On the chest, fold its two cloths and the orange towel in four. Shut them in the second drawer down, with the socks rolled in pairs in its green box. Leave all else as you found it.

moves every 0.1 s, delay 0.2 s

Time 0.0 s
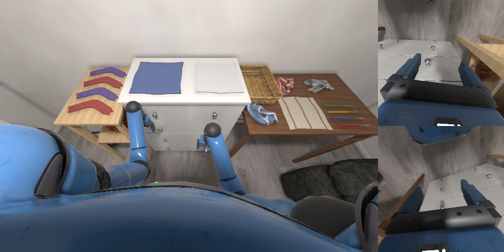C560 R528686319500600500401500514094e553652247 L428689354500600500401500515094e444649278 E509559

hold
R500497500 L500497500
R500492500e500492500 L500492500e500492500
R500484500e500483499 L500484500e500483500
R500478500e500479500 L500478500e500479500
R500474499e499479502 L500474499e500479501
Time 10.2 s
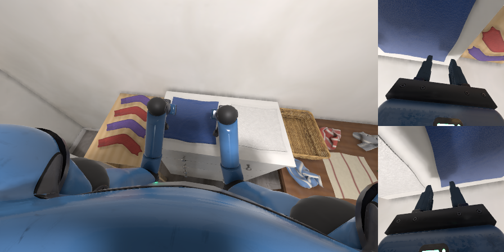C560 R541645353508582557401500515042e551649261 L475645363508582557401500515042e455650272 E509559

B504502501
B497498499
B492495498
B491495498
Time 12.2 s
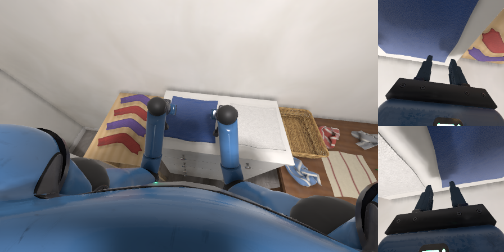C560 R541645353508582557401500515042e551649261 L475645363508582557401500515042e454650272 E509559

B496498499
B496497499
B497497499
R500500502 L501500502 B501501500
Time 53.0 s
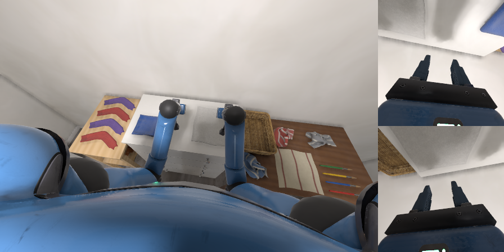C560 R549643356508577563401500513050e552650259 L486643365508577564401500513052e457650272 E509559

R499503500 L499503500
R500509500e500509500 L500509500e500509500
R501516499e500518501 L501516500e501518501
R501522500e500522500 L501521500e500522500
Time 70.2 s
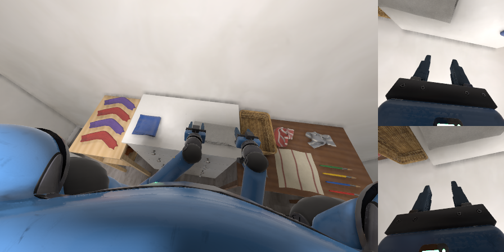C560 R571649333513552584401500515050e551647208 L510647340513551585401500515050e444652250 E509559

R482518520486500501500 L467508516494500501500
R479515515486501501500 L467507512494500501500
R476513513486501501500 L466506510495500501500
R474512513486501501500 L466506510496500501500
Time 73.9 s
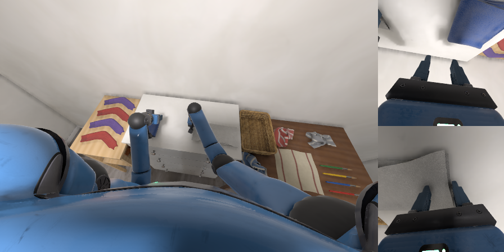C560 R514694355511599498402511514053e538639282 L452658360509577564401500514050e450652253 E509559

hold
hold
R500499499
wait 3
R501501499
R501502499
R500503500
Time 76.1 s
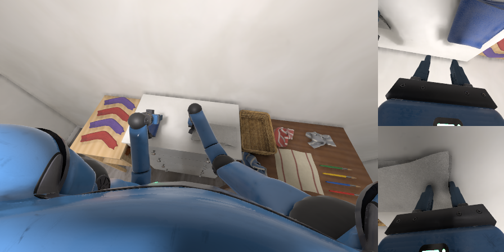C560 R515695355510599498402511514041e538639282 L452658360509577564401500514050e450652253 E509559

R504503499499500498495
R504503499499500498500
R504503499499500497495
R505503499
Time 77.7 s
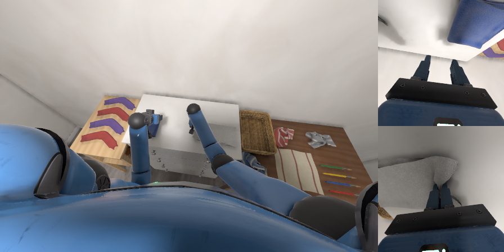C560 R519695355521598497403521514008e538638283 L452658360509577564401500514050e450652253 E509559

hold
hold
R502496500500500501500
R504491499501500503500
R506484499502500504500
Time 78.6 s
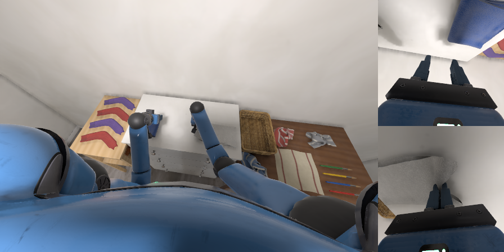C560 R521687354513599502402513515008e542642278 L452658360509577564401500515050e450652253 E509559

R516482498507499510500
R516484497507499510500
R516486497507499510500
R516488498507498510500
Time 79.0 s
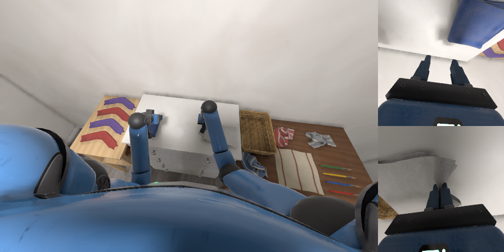C560 R528678353498599512401496514008e548646271 L452658360509577564401500515050e450652253 E509559

R517490498507498510500
R518493497506498510500
R518494497506498511500
R519495497506497511500
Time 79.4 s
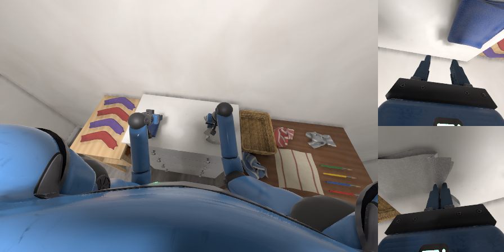C560 R535674352485596521402482511008e553648266 L452658360509577564401500515050e450652253 E509559

R519496497505497511500
R519497497504497511500
R519499497503497511500
R518501497501497512500
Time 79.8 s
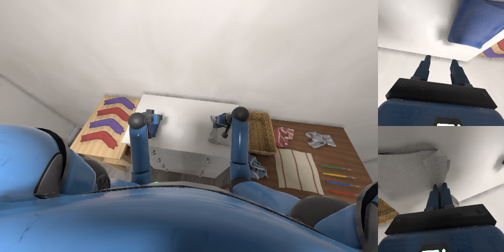C560 R543671351468590528406465505008e557649261 L452658360509577564401500515050e450652253 E509559

R518503497499497512500
R518505498499497512500
R517507498499497512500
R516509497498498512500
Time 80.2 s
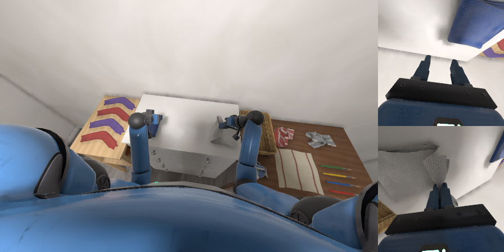C560 R551672350451583528414449500008e562650260 L452658360509577564401500515050e450652253 E509559

R516509497497498512500
R517510497497498512500
R517512498497498511500
R516514498497498511500
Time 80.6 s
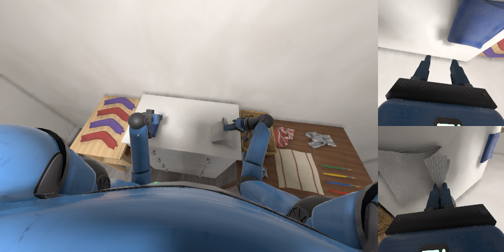C560 R559675348436573524425434498008e566649262 L452658360509577564401500515050e450652253 E509559

R515514497496499512500
R514514497496499512500
R514514498496499511500
R511512498497499509500
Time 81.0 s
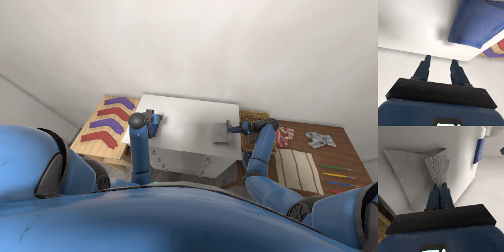C560 R567682347422559518440420501008e574645268 L452658360509577564401500515050e450652253 E509559

R508509498498500506500
R504505499499500503500
hold
hold
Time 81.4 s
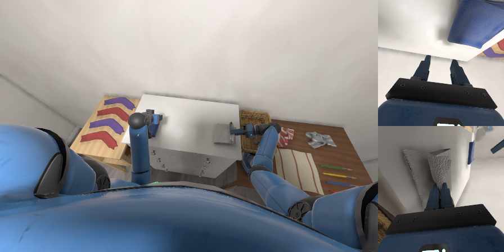C560 R571687347415551515449414503008e578643272 L452658360509577564401500515050e449652253 E509559

hold
hold
R498496500500500500516 L501500499
R496493500500500500531
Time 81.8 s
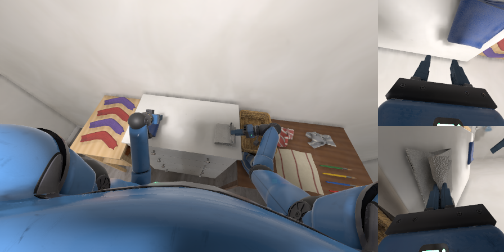C560 R571687347415550515450414503008e579643272 L452658360509577564401500514050e450652253 E509559

R496492500 L501500498501500500500
R497491500500500501535 L501500498502500499500
R498491499 L501501498
R500492499500500500500 L502501497501500500500
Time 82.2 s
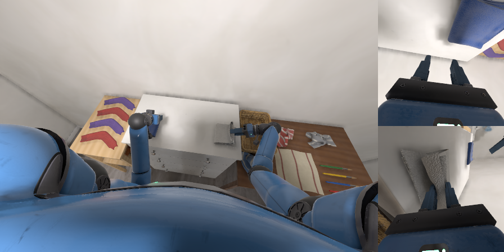C560 R570684347415550515449414503038e577643271 L452658359509576564401500515050e450652251 E509559

R506492499 L502500498501500500500
R513491498 L502500498501500500500
R518489497 L502501498502500500500
R521488496 L502501498
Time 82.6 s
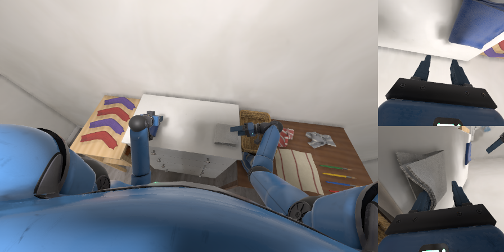C560 R571681346415550515450414503052e578643271 L453658359510575566401500514050e450652250 E509559

R517490498502500498500 L501500497501500500500
R510494500505501496500 L501500497501500500500
R509495502508502493500 L502501498502500499500
R511493503509502491500 L502501498
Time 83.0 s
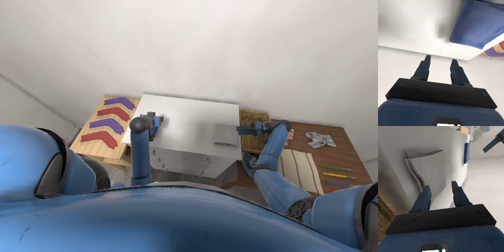C560 R579676345416552516448415501052e581642271 L453659358510573567401500514050e449652247 E509559

R511491503510501491500 L501500498501500500500
R509491502511501491500 L501500498501500500500
R508491502511502491500 L502501498501500500500
R507490502510502491500 L502501498502500500500
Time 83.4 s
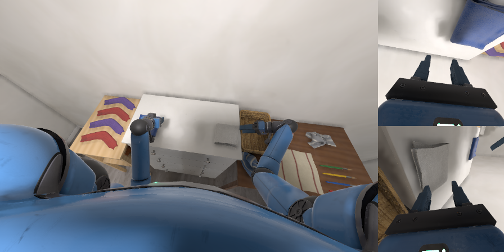C560 R583673347423558525439421492052e580644269 L454659357510572569401500514050e450652245 E509559

R504489502509503490500 L502500498
R502488502509504490500 L501500497501500499500
R500488501507505489500 L501501497501500499500
R499486500506506489500 L501501498502500500500
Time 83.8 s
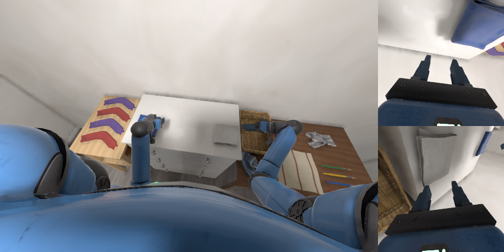C560 R586669347433564537427433483052e577646264 L455659356510571570401500514050e449652242 E509559

R498484500505506489500 L502500498
R498484499505506489500 L502501498501500500500
R497485498506506489500 L502501498501500500500
R496487498506506489500 L502501498501500500500
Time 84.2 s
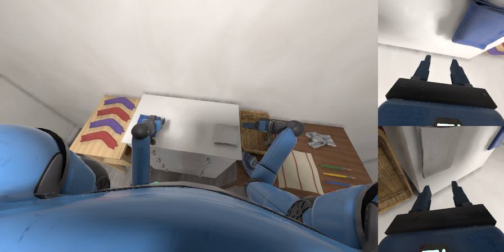C560 R586662348450571550414451485052e570649257 L456660355510569572401500514050e449651239 E509559

R496491497505507489500 L502500498502500499500
R497495496505507489500 L502500498
R496497494504507489500 L501500497501500500500
R495499491503508489500 L501501497501500500500
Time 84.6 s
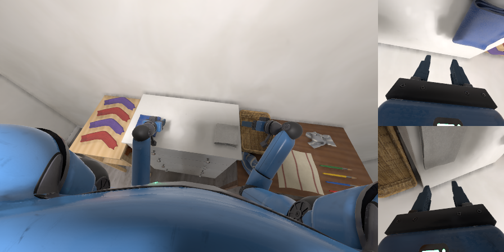C560 R585657347466573559407466490052e566651252 L457660354511567573401500514050e449651237 E509559

R495500488503509489500 L502501498502500500500
R494500486503509489500 L502500498
R492499483503509489500 L502500498501500500500
R492499482503509490500 L501500498
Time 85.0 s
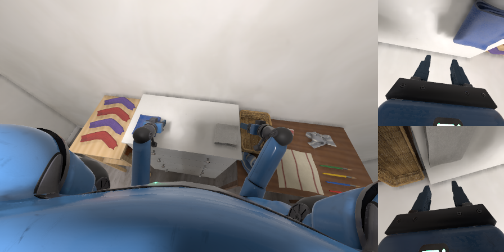C560 R583657342490574567401485502052e557652239 L458661353511566575401500514050e449650234 E509559

R494500485502507492500 L501501498501501499500
R496499489501505494500
R498499494 L501500500501500500500
hold
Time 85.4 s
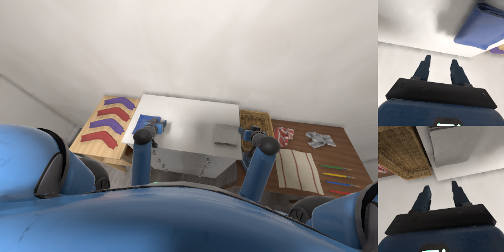C560 R580657336507572569401497513052e553652228 L458661353512565575401500515050e449650233 E509559

R500501501500500500500
hold
E502500
E515499
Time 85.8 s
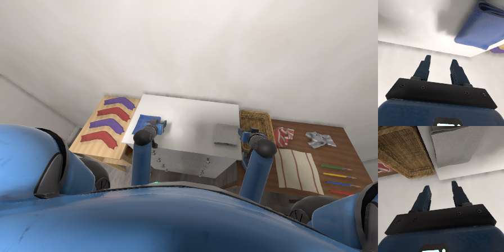C560 R579656334510571570401500515052e552652226 L458661352511564576401500515050e449650233 E509559

E540497
E572495
E602493
E627492
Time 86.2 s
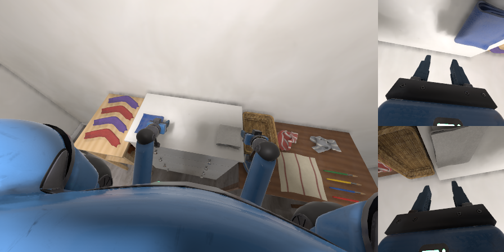C559 R585657329515571569402500521052e552652222 L466661355516564575402500521050e449650236 E512559

E643490
E649490
E644490
E629491
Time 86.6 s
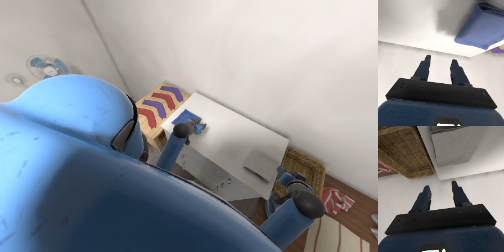C557 R624657265551571549431500572052e537652195 L540662353555564553431500572050e459651264 E546557

E605493
E573495
hold
hold
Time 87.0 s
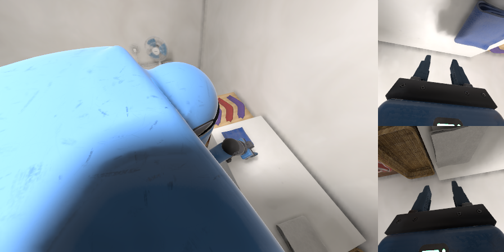C555 R625658201568571518474500597052e515653182 L593662319574564520474500597050e480651280 E575555

hold
hold
hold
hold
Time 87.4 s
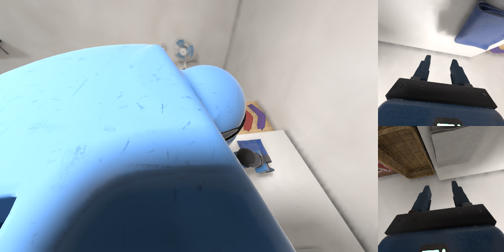C554 R619658184570571509488500599052e507653180 L604662305576564509488500599050e486652282 E583554

hold
E496500
E478499
E450498
E417497
E387496
E365495
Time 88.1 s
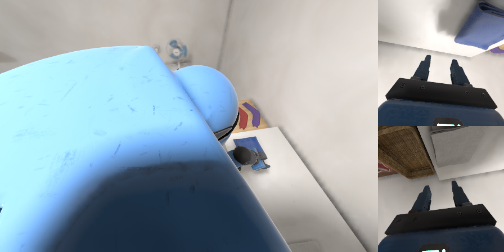C554 R623658194569571514480500598052e512653181 L598663313575564516480500598050e482652281 E578554

E354494
E354494
E364495
E386496
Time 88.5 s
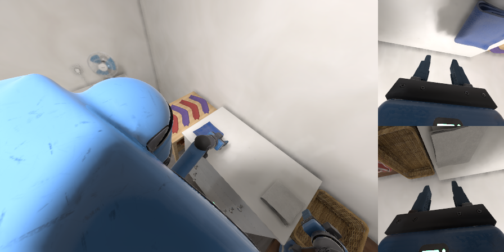C553 R625658262551571548432500573052e537654194 L542663351556564552432500573050e460652264 E547553

E416497
E450498
hold
hold
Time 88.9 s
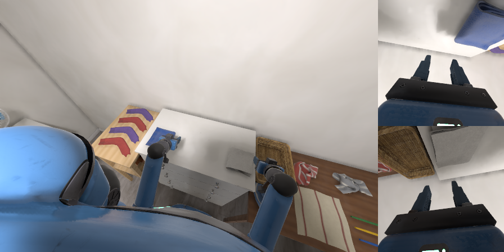C552 R592659321520571567404500528052e551654217 L475663355522564574404500528050e449652238 E516552

hold
hold
hold
hold
hold
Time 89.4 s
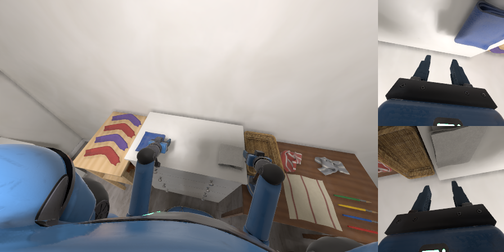C552 R584659328514571569402500520052e552654221 L465663352515564575402500520050e449652233 E511552

B499502500
B497505500
B495509500
B493513500
B491517500
B489521500
